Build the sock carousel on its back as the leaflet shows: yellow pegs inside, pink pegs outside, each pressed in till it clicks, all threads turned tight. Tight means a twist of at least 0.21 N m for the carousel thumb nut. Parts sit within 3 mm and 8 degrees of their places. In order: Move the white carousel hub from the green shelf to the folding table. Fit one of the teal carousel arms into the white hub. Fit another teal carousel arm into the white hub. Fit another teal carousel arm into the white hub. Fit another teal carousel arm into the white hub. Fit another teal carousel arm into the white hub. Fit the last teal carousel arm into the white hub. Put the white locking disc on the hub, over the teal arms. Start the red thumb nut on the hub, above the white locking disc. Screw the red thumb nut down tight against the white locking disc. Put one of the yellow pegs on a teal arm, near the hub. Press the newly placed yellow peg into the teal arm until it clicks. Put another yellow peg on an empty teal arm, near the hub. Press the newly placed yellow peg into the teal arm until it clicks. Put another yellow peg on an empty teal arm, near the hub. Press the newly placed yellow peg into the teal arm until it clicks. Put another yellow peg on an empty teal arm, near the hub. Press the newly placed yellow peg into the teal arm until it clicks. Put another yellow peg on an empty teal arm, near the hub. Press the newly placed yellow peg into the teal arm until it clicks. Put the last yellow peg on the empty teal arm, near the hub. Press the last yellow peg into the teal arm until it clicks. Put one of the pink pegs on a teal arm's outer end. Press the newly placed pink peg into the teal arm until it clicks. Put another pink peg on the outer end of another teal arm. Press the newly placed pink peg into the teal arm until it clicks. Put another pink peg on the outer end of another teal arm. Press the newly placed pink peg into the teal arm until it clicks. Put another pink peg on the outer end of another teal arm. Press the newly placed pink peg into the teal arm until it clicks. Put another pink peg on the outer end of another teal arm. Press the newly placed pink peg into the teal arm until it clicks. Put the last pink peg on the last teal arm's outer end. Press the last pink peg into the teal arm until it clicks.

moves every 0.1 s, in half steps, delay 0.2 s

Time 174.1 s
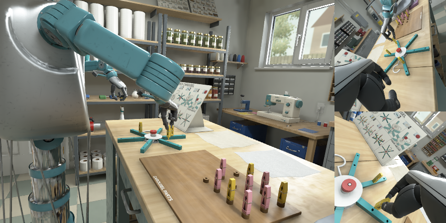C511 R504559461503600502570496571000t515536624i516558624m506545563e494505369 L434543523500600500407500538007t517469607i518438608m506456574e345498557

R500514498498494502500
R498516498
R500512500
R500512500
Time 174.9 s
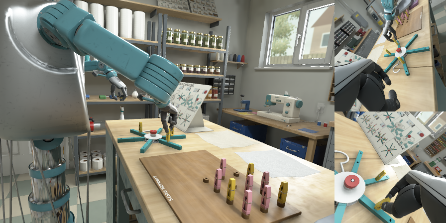C511 R504563461502600502568497573000t515537624i516558624m506545563e493506369 L434543523500600500407500538007t517469607i518438608m506456574e345498557

R498512498
hold
hold
R500506496t502511497i501490497m500500499
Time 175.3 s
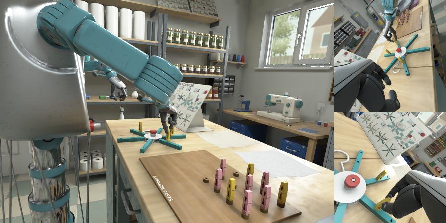C511 R504563461502600502568497573000t515537623i516558624m506545563e493506370 L434543523500600500407500538007t517469607i518438608m506456574e345498557

R500502496498498500500t501504499i501496499m500500499
Rt500499500i500501500m500500501
Rm500500501
Rt500498500i500501500
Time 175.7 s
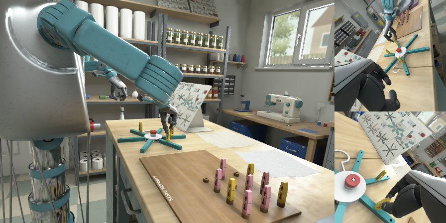C511 R504563461502600501567497574001t515536624i516559625m506545563e494506370 L434543523500600500407500538007t517469607i518438608m506456574e345498557

R500498500500502502500t500498500i500502500
R500484502496502506500t500496500i500504500
R500468504492500508500e514478512
R494468498494500506500t500496500m500498503
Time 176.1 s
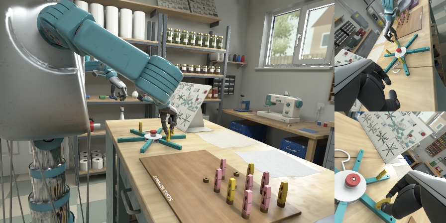C511 R504562461500600500568500573005t515533624i516561625m506545564e494506370 L434543523500600500407500538007t517469607i518438608m506456574e345498557

R490478490t500497500i499502500m500500504
R488490486t500497501i499502501m500499507
R488498486m500500505
R492506490t500499500i500501500m500501504
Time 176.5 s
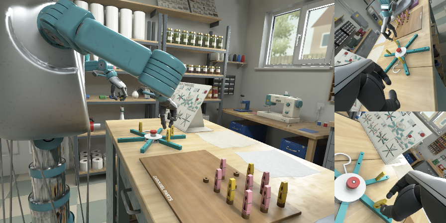C511 R502558460498600497568504573010t515529624i516565625m506544567e495503370 L434543523500600500407500538007t517469607i518438608m506456574e345498557

R496512496m500500502
R500514500m500500502
R500516500m500500502
R500520498i499502501m500500502
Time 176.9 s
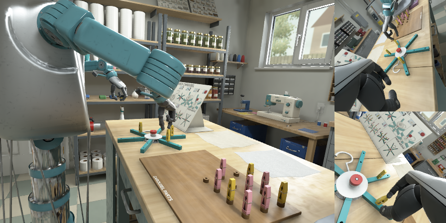C511 R501559458498600498568503573011t515528624i516565625m506544572e495503369 L434543523500600500407500538007t517469607i518438608m506456574e345498557

R500524496
R500524496i499504502
hold
Ri499506502
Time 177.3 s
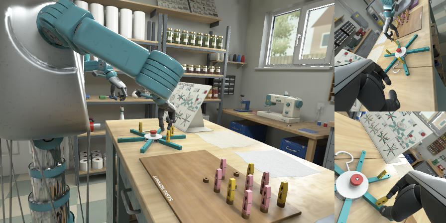C511 R501560459499600499568502574011t515528624i515563624m506544574e494504369 L434543523500600500407500538007t517469607i518438608m506456574e345498557

hold
R500514494i499507501
R500504494i499507501
R504490490i499507501
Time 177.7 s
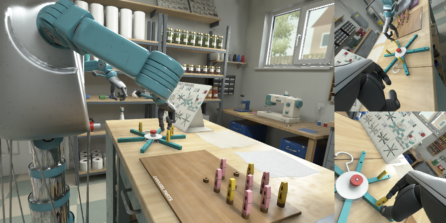C511 R501560459499600499568502574011t515528624i515564625m506544574e494504369 L434543523500600500407500538007t517469607i518438608m506456574e345498557

R524474470498506502500
R546466446500510500500i500500501
R561476426500512500500i500497499
R571494413500514500500
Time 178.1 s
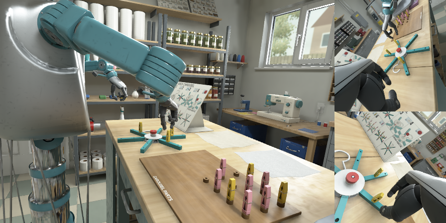C511 R506555452498600498571503571014t515528624i515570626m506544574e494499363 L434543523500600500407500538007t517469607i518438608m506456574e345498557

R575502409500516500500i500497499
R573504409500514500500
R573504411500514500500
R573504409500516500500
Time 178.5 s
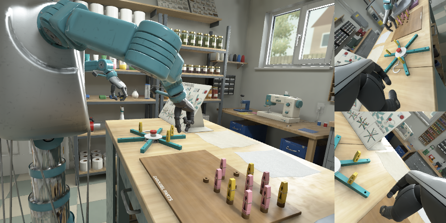C511 R521555433498600498578503563013t515528624i515567625m506544574e489489349 L434543523500600500407500538007t517469607i518438608m506456574e345498557

R575502409500516500500
R575504409500514500500
R575504409500514500500
R573502409498516500500
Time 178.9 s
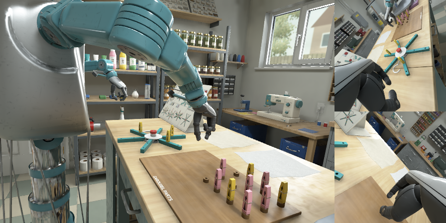C511 R537556414497600498584503554012t515528624i515567625m506544574e485482341 L434543523500600500407500538007t517469607i518438608m506456574e345498557

R573502409498516500500
R573504411500514500500
R575504409500514498500
R569504415500514498500
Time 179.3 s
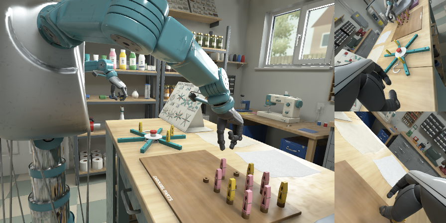C511 R554556394496600499590504544012t515528624i515567625m506544574e484480339 L434543523500600500407500538007t517469607i518438608m506456574e345498557

R542502448500510500500
hold
R502500498498500498500
hold
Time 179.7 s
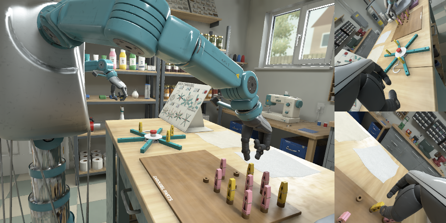C511 R563557383496600499592504538012t515528624i515567625m506544574e484481340 L434543523500600500407500538007t517469607i518438608m506456574e345498557

R500502500
R500508500
R500516500500498500500
R500528500
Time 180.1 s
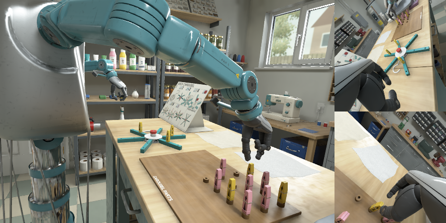C511 R563557383497600499592503538012t515528624i515567625m506544574e484482340 L434543523500600500407500538007t517469607i518438608m506456574e345498557

R500536502
R500526502
hold
hold
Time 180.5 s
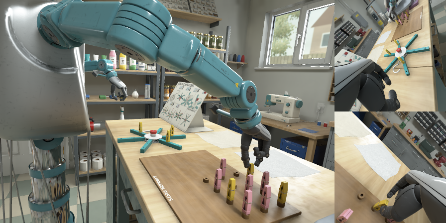C511 R563563383497600498592504539012t515528624i515567625m506544574e485484342 L434543523500600500407500538007t517469607i518438608m506456574e345498557

hold
R500500500500498500500t500504500i500495500
hold
Ri500495500
Rt500503500i501495500
